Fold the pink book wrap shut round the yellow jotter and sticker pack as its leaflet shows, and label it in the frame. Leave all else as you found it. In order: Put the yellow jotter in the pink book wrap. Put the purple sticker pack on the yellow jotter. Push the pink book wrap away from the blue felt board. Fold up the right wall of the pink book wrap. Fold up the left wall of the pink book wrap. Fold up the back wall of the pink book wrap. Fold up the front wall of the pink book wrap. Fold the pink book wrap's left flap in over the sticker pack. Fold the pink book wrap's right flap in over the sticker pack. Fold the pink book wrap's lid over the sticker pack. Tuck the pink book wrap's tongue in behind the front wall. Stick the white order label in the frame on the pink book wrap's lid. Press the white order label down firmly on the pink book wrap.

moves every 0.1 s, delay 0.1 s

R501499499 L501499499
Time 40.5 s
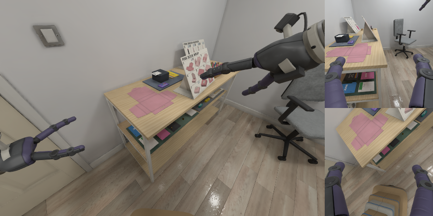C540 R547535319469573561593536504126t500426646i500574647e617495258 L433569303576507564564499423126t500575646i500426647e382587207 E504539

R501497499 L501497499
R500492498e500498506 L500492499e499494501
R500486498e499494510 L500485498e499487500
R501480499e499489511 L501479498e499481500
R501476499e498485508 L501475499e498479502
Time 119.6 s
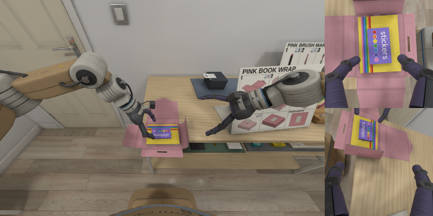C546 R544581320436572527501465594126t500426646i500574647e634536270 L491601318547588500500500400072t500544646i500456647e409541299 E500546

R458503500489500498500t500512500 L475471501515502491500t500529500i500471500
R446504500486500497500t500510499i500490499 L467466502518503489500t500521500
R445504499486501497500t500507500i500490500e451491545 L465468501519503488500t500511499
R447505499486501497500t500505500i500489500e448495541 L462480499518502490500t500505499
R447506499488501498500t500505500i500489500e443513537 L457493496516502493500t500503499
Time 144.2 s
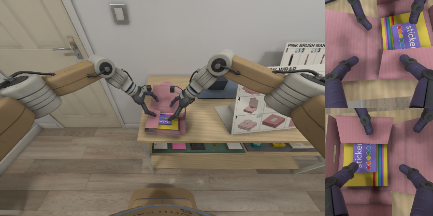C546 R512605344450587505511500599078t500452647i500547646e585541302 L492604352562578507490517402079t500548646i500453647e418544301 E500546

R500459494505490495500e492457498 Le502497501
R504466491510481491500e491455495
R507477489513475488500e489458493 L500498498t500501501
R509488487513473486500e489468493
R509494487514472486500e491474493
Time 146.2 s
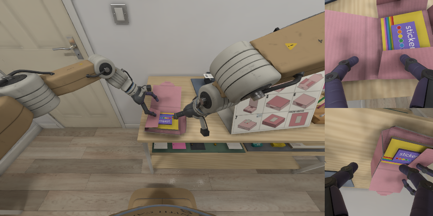C546 R529593325493588547401500485079t500452646i500547646e579504294 L492604352562578508490517402080t500549646i500453647e418543301 E500546

R476508500508500502500
R472501500510500502500 Lt500499500
R470498501511500501500e459503498
R470498501510500501500e460507497
R471500501508500502500e467512498
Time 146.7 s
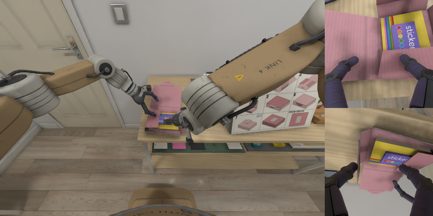C546 R517599326490580559401500484079t500451646i500547646e562509296 L492604352562578508490517402079t500548646i500453647e418543301 E500546

R472506500506500502500
R476514501504500501500
R482518501t500501500e482523502 Lt500499500
R491512500e493519504
R498504499t500502501e500509503
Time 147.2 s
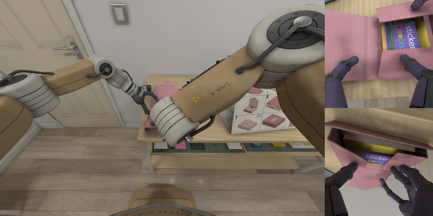C546 R504604327490574566401500484080t500451646i500547646e547517295 L492604352563578508490517402079t500548646i500453647e418543301 E500546

hold
hold
hold
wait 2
L500499500
hold
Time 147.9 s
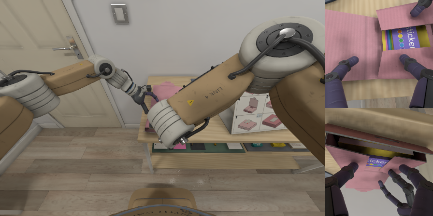C546 R503605327489574566401500484079t500452647i500547646e547519296 L492604352563578508490517402079t500548646i500453647e418543301 E500546

Rt500501499
L501498498
hold
hold
Lt500500499
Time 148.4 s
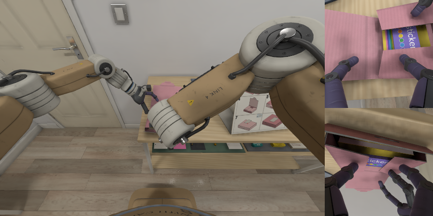C546 R503605327489574566401500484078t500452646i500547646e547519296 L492604353563578508490517402079t500548646i500453647e418543301 E500546

L496494499500499500500
L485480501501495500500
L474472508502491498500
L467477521505491494500t500500501
Rt500500501 L465487534508493490500
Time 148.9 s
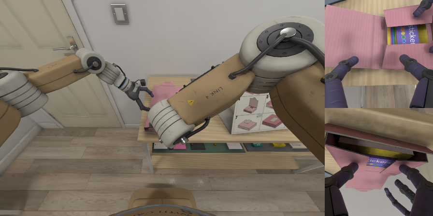C546 R503605327489574566401500484078t500452646i500547646e547519296 L484597356563576515499519402079t500548645i500453647e412541300 E500546

L465494541509494488500
Ri500501501 L468500542510495488500
L477508540509495490500
L489519536507496493500
L505529528504497496500e556515512
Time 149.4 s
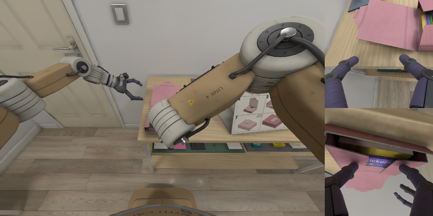C546 R503605327489574566401500484079t500452646i500547647e547519296 L469597377574559531513533406079t500548646i500453647e409545298 E500546

Rt500499500i500501500 L519530519e564521507
L530521509501499501500
L536509502
L539504496
Rt500500499 L534497493e506498500
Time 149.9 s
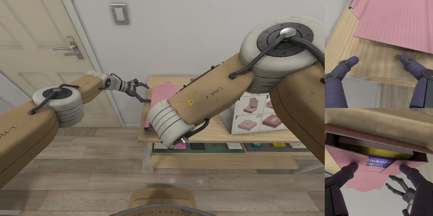C546 R503605327489574566401500484080t500452646i500548647e547519296 L480608385575558533515534407079t500548646i500453647e433553301 E500546

L520484489e478488502
L507473485t500501500
L500469479
Ri500501499 L500471476500502500500
L502472478499505500500
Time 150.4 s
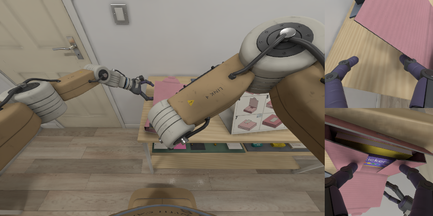C546 R503605327489574566401500484080t500451645i500547647e547519296 L487599379574558535516535408079t500548646i500453647e420549301 E500546

L504470481498508500500
Rt500501501 L505470483497510500500
L505471483497510500500
L505475480496508500500t500501499
L503483475495506500500
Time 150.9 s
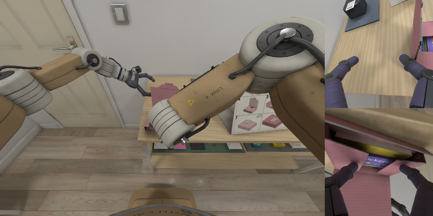C546 R503605327489574566401500484079t500452646i500548646e547519296 L488585370578558522503532405079t500548646i500452647e415541300 E500546

Ri500501501 L500494471495504500500
L498503469495502500500t500501500
L497511469493500500500
L498515471492500500500
L499519473493501500500
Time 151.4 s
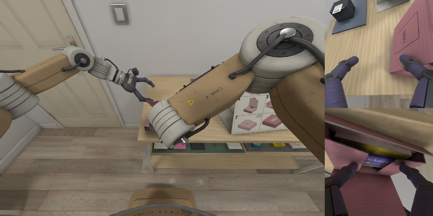C546 R503605327489574566401500484080t500452646i500548647e547519296 L488585356579560513499522403079t500548646i500453647e407542298 E500546

R501499496499500500500 L499518478496501500500
R502497489495500499500e501490497 L499510487
R504495481492500499500e503483495 L500504494
R507494478490500499500e508484497 Lt500501501
R511495477490500499500t500505500i500493500 L501501497
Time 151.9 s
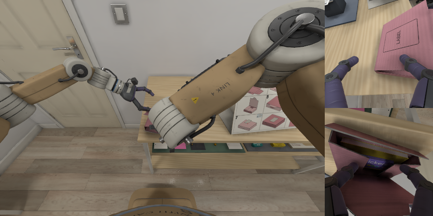C546 R504604322490579560401500484080t500452646i500548647e547515295 L487592349579561510499518402079t500548646i500453647e402548295 E500546

R516495478490500498500t500509499i500485499e516486500
R522494480491501498500t500499500i500500499e519482498 L501501498t500502500
R529492484491503499500t500496500i500505500e526483499 L501500497
R535492488491505499500e535488502 L501501497
R542491494491507499500i500504500e543491503
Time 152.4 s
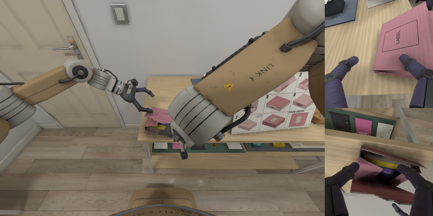C546 R515602313493588547401499486076t500453646i500545647e555507294 L487592348579561510498518402079t500548646i500453647e401549295 E500546

R546492498491509499500e547494502 L501501497
R547492499492510499500e548496500 L500500497
R544488501492514500500e544494495 L500503497498498500500
R534477506493523501500e531487489 L500508496492495499500
R523469509493530503500 L499512495487493499500t500501499
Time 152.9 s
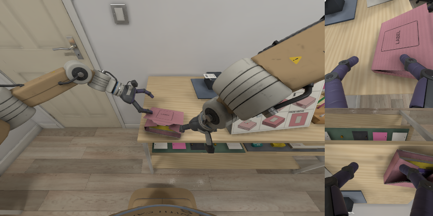C546 R537597312501594534400499506079t500452646i500547647e578503294 L487594348579561510500515401080t500549646i500452647e400550294 E500546

R511471509493532508500 L498514494485492499500
R500478507495530515500 L498514495485492499500
R488487503497527522500 L499514496486492500500t500501500
R479495500500522527500 L500513497489494501500
R474500498502519530500 L501512498491495501500
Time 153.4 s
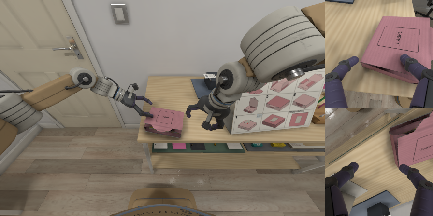C546 R537586315491596525420478556079t500452646i500548647e591500289 L486602346579561505514489402080t500549645i500452647e402554294 E500546

R472501497503518530500 L502511500493496501500
R470501496503518530500e523526503 L501511501494497502500t500499500
R469502496503518530500e518528505 L501511501495498502500
R469503496503518531500e514532507 L501510501496497502500t500498501
R469503496503518531500 L501508501497498502500
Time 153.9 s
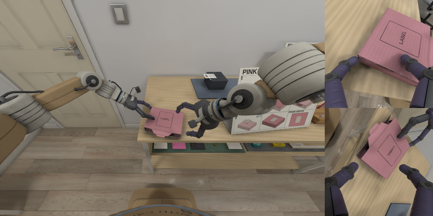C546 R521587315454580538464444574079t500452646i500548646e604512290 L486608346577563501520477405081t500550646i500452647e406555296 E500546

R469502496503518531500 L501506500498499502500
R474502496503515527500 Lt500495501
R485500497502509516500 Lt500494501
Lt500493501
Lt500492501
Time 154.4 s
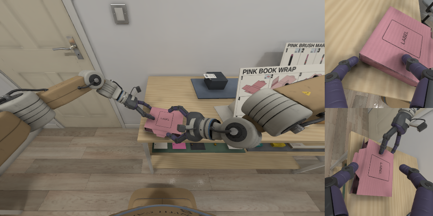C546 R509588315437556554508436576079t500452646i500548646e604530296 L486609347577564499521473406083t500552646i500453647e409555297 E500546

R500499498 Lt500492500
R503505497499499500500 Lt500491500
R509518494496496500500
R514529494495493501500 Lt500491500
R515533497494493501500 Lt500490500
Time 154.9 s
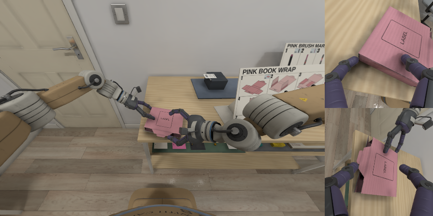C546 R511593313435558550505438579079t500452646i500548646e608535295 L486609347577564499521473406082t500551646i500452647e410555298 E500546

R513531502495494501500
R510527506496495501500 Lt500490501
R508521510497496500500 Lt500490501
R506512513498497500500 Lt500489501
R505503513499499500500e501496500 L500505500503498502500
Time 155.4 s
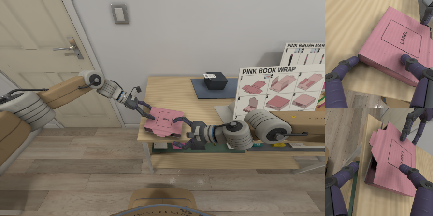C546 R516607316431561539498445583079t500452646i500548646e620552285 L486609347577564499521473406081t500550646i500453647e409554298 E500546

R506500511 L500505499503496502500
R506499508 L499505499503494501500t500488500e487506494
R506499507 L499505499502493501500e488507494
R507499508 L499505498502493502500t500487500
R507500509 L499505498503494502500
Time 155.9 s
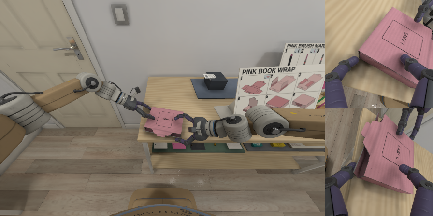C546 R519608321430561538498446584081t500450646i500548646e621550284 L485609347577564504528472408080t500549646i500452647e405556296 E500546

R508500511 L499505499503493502500
R509501512t500505500 L498505499503493502500
R510501514t500508500 L498505499502493502500
R510502515t500512500 L498505500502494502500t500488500
R510502515t500516501 L499505500502494502500
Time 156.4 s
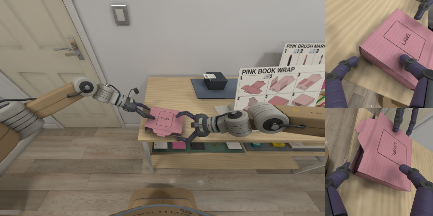C546 R521607325429561536499448585091t500441645i500548646e623549284 L485609347576564512537473411079t500548646i500452647e401559294 E500546

Rt500520501
R507502506t500524501 L500505501
R503500495t500527501
R497495487505500498500t500529501
R488484486502501498500t500526499
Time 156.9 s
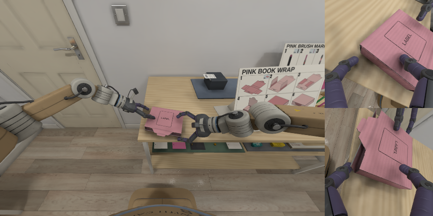C546 R522607324430562536499449586088t500443645i500548646e623549284 L484609347576564515540473413079t500548646i500452647e399561292 E500546

R479473490499501499500t500522499
R474469493496502499500t500508499e475473523
R477472496495502500500t500494501e476471520 Lt500490501
R487484498t500485501e486482511 Lt500491501
R496495499t500484501e496494504
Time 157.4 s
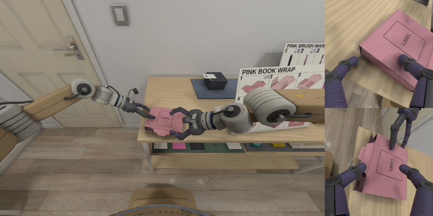C546 R512596319432564535501453588065t500466646i500548646e615540291 L484609346576564516541473413078t500547646i500452647e399560291 E500546

Re500499501
Rt500495500 Lt500492500
R496499499t500505496i500495498 L499506497
R488500498499500500500t500505497 L499506494t500493500
R480501498498500500500t500505497i500494497 L498506493
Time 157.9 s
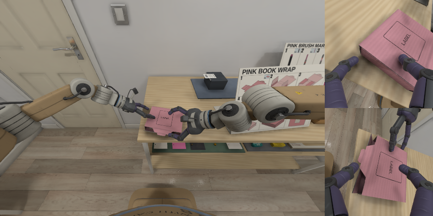C546 R510595319432564535501453588073t500456644i500545646e613538292 L484609346576564516541473413077t500546647i500452647e398561291 E500546

R476502498497500500500t500506498i500493500
R479502498t500501499i500499498 Lt500497500
R488500498
Lt500498499
Lt500499499
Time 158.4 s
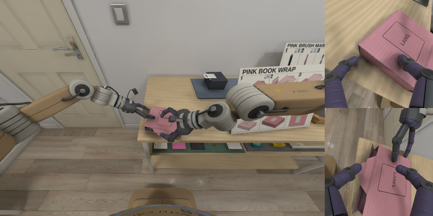C546 R501597318432565533501456590064t500459642i500540643e604539297 L484608345576563517542473413075t500544646i500452647e397561290 E500546

hold
L498506496t500499500
Lt500498501
R499499500 Lt500498501
hold
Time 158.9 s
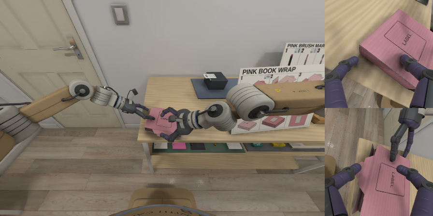C546 R501596318432565533501456590066t500459642i500541643e604539297 L484609345575564516541473413079t500548646i500452647e397561290 E500546

hold
hold
R500504499 Lt500496501
R500509499
R500512500
R501513500
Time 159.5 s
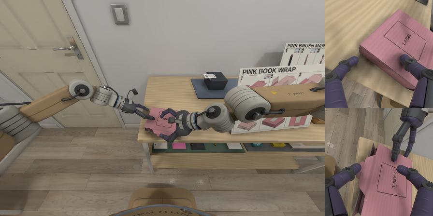C546 R501599318432565533501456590066t500459642i500541643e603540297 L484609345575564516541473413080t500548646i500452647e397561290 E500546

R501511499500500500500
R500510498
R500509499t500499500
R501508501
R501507503 Lt500496500
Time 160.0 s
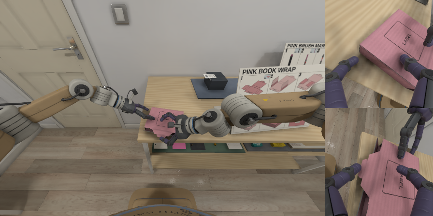C546 R501605318432565533501456590066t500459642i500541643e604546297 L484609345575564516541473413079t500548646i500453647e397561290 E500546

R501507503
R501504504
R502502506
R502500507t500502500
R502499507t500503500
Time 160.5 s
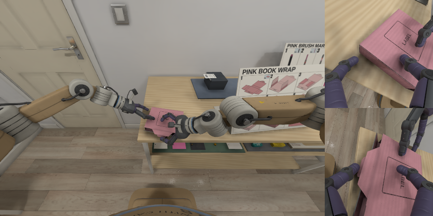C546 R501608321432565533501456590069t500456642i500541643e604548296 L484609345575564516541473413079t500548646i500452647e397561290 E500546

Rt500504500
R500499499
R498497489t500504500
R496493479499500500500t500504500
R496483481496500500500e494483504
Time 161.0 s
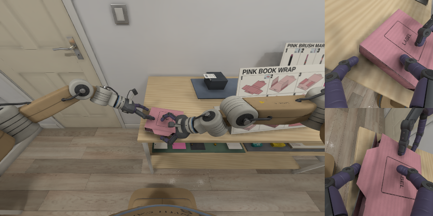C546 R501608319432565533501456590066t500459642i500541643e604548296 L484609345576564516541473413079t500548646i500452647e397561290 E500546

R498476489491500500500t500499500
R499478500483500500500
R500486506477499500500
R501492505484499500500
R501496502493500500500
